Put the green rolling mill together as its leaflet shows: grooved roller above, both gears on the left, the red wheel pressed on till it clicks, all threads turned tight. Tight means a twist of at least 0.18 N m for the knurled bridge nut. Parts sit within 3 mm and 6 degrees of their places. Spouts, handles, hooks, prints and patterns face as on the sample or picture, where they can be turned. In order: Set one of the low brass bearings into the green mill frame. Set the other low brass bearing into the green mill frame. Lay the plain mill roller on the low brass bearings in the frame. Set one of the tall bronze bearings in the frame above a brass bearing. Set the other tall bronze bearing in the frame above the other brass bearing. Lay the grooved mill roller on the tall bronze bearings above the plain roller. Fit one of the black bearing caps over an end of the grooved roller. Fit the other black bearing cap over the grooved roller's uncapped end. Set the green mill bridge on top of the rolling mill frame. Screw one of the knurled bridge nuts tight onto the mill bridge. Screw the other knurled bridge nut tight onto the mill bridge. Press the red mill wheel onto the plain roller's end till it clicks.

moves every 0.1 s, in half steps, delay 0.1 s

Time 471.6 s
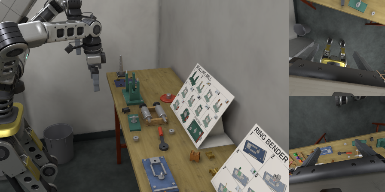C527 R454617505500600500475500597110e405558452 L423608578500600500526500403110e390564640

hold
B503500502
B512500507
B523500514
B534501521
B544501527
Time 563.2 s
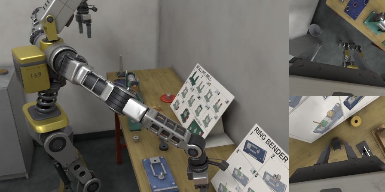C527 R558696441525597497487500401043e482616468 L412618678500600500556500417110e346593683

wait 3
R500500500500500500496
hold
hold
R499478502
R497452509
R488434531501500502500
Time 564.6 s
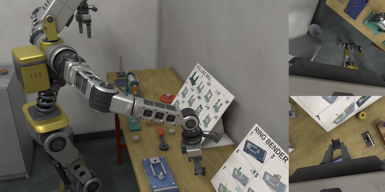C527 R551677459525597497489499401024e466606455 L412618678500600500556500417110e346593683

R462480601501494502500e483500491
R460484602502496501500
R460486602502494501500
R460486602501494502500
R462484603501494502500
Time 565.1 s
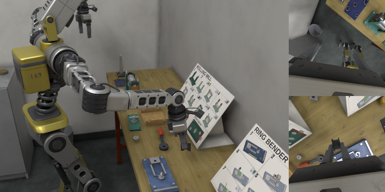C527 R540671487525597498494500400024e464606454 L412618678500600500556500417110e346593683

R462484601501494502500
R461486600500494500500
R462484601500494500500
R462484601502494501500
R462484601502494501500
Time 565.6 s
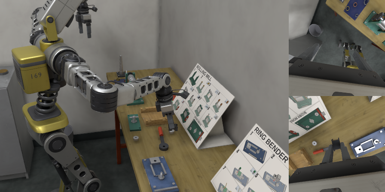C527 R530667515524597499499499400024e473607460 L412618678500600500556500417110e346593683

R462484601500494500500
R462484601500494500500e559504551
R461484600500494500500e560502559
R461484600500494500500e560498567
R461484600500494500500e557502577
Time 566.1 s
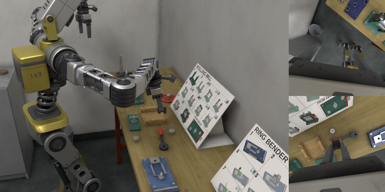C527 R519663543524597501505500400024e489609475 L412619678500600500556500417110e346593683

R464482601500494500500e555502584
R462484601501494502500e550500589
R462484601502494499500e542496596
R461484600502494499500
R461484600500494500500
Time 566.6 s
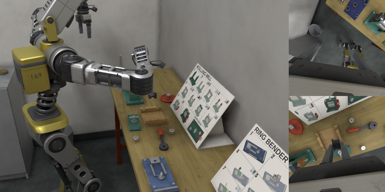C527 R508658571524597502510500401024e502608501 L412618678500600500556500417110e346593683

R462484601500494500500
R462482601502494499500
R461482600502494499500
R461484600500494500500
R462484601500494500500
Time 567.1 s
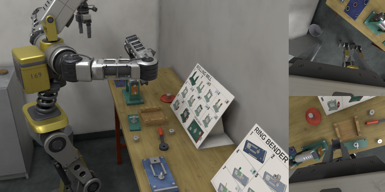C527 R498654599524597503516500401024e504607531 L412618678500600500556500417110e346593683

R462484601502494499500
R461484600502494499500
R461484600
R462488601502496499500
R462492601502494499500
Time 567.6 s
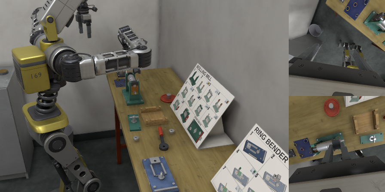C527 R487650627524597504520499402024e494604559 L412618678500600500556500417110e346593683

R463504599
R467516591502496499500
R477528563
R490534530
R498524509
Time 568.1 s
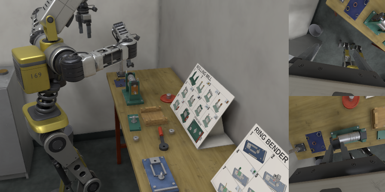C527 R478653649524597505524500403024e480606576 L411618678500600500556500417110e346593683

hold
hold
R502500499
hold
hold
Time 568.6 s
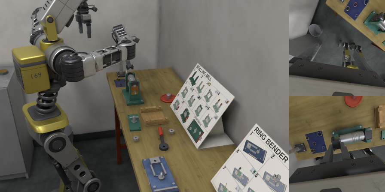C527 R479656650524597506524500403024e480606576 L412618678500600500556500417110e346593683

hold
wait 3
R500516500499500498500
R500530500
R500532500
R500526500
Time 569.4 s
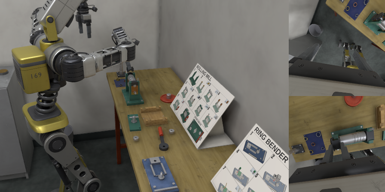C527 R479661650525597506524500403024e480609576 L412618678500600500556500417110e346593683

R500522500
R498522501
R500522500
R500520500
R500512500
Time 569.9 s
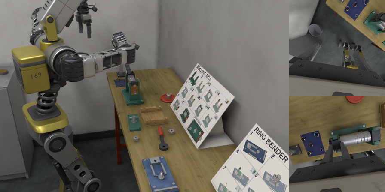C527 R479667650525597506524500403024e480612576 L412618678500600500556500417110e346593683

hold
hold
R500500500500500500512
hold
hold
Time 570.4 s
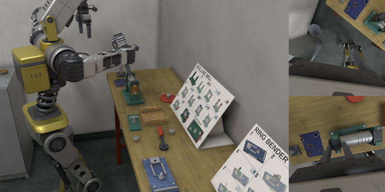C527 R479667650525597506523500403036e480612576 L412618678500600500556500417110e346593683

hold
R500480500500500500540
R500458494500500500540
R505450467496492501512
R509452439490482503500
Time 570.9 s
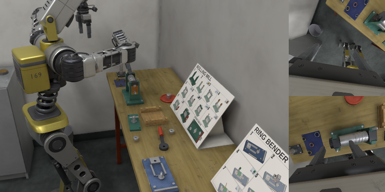C527 R479660647524597505526499403078e482608574 L411618678500600500556500417110e346593683

R510470424486474502500
R511490419486468502500
R510500422485466505500
R509504426485468507500
R508506431485468507500
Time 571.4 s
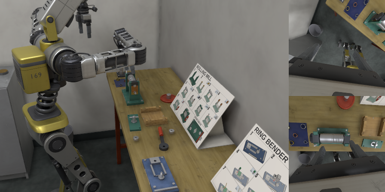C527 R482657626520598500552489416078e494606558 L412618678500600500556500417110e346593683

R507508433485468507500
R508510435485468507500
R508510437485466507500
R507508439485466507500
R507508439488468508500
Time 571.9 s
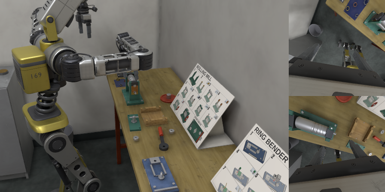C527 R484659608516598492577483438078e501607545 L412618678500600500556500417110e346593683

R507508439488468508500
R507508439488468508500
R507510441488468510500
R509512439488468510500
R508516437488468510500
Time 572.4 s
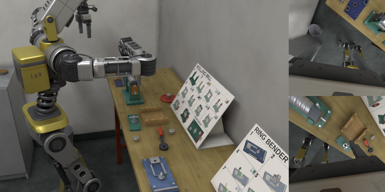C527 R486662591511598486593485467078e504609531 L412618678500600500556500417110e346593683

R506518438488468510500
R506524438489468512500
R508530437491468511500e502506443
R508540437491468511500
R509550439491468511500
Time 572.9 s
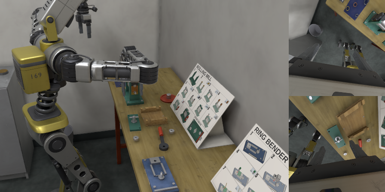C527 R488669574506598479600493499078e504611516 L412618678500600500556500417110e346594683

R508568450493472511500
R505580461494480508500
R501570477497490505500
R502550491
R501526498500500500500
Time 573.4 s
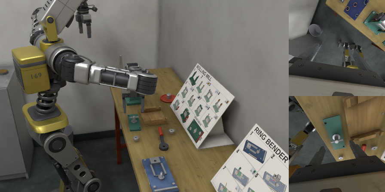C527 R489687565503597476599500515078e503619509 L412618678500600500556500417110e346594683

hold
hold
hold
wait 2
R501512502
R501526502
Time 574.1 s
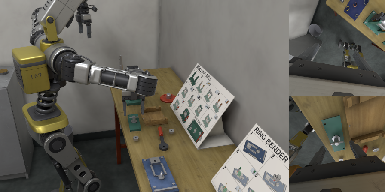C527 R489689565503597476599500514078e503620510 L412618678500600500556500417110e346594683

R500540500
R500548500
R498540501499498498500
R500526500
R500512500500500500500
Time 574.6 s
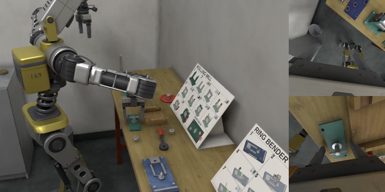C527 R489699565504597475599499515078e502625511 L412618678500600500556500417110e346594683

hold
R500500500
R500500500500500500472
hold
hold
hold
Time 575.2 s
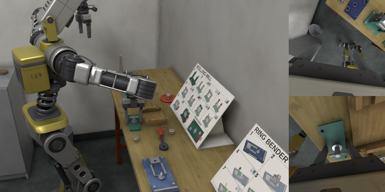C527 R489700565504597475599500515056e502625511 L412618678500600500556500417110e346594683

hold
R500500500500500500492
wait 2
R500480500
R501454502
R501424510e508460498
R499404517
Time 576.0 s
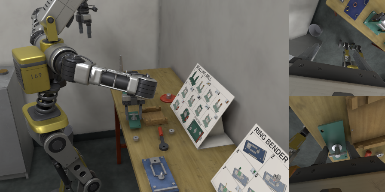C527 R489691566504597475599500515056e503621511 L412618678500600500556500417110e346593683

R499398530
R496404541500498500500
R494414556500496500500
R494424571500496500500e504450570
R493436581500496500500e496446585
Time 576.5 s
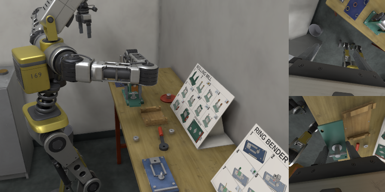C527 R488667579504597476599500517056e505609523 L412618678500600500556500417110e346593683

R493446588e489456589
R492458592500496500500e482458591
R492466598e474466594
R493472600502496499500e468478593
R493478600502496499500e461486591
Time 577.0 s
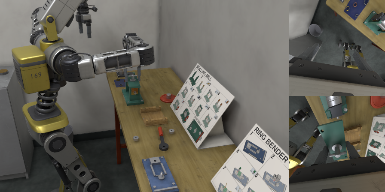C527 R486656605505597475598501520056e499599548 L412618678500600500556500417110e346593683

R493482600502496499500
R491486601
R492496598499496498500
R494510592
R496524562
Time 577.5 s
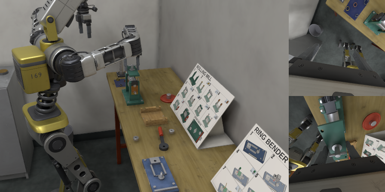C527 R484654632506597475597500523056e482600573 L412618678500600500556500417110e346593683

R498530528502500499500
R502520506
R502506501
hold
hold
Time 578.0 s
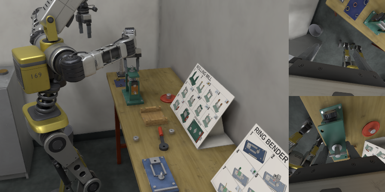C527 R483659636506597476597500523056e479603577 L412618678500600500556500417110e346593683

hold
R499504498
R499514498498498499500
R499518498
R500516500
